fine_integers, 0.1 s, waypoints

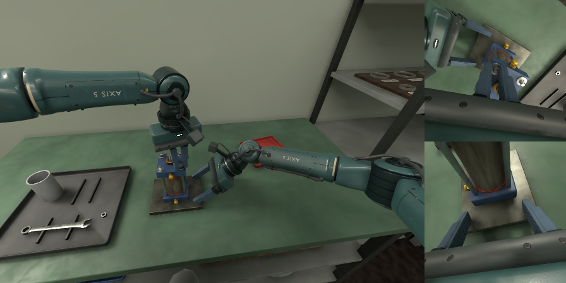R 494 -12 29, 0 79 -62, 100 -1 0, 85. L 469 27 164, -1 1 -100, -28 96 1, 13. Base. Camera 113 -11 501, 79 -10 -61, -13 -99 0
49353,-1174,2920,-16859,-16755,-8204,8516,46860,2682,16354,4503,-31027,-161,1264,0,0,0

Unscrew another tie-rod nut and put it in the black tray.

49178,-1371,1518,-17029,-16868,-7884,8516,47070,2639,16366,15857,-27105,-258,962,15,4,7
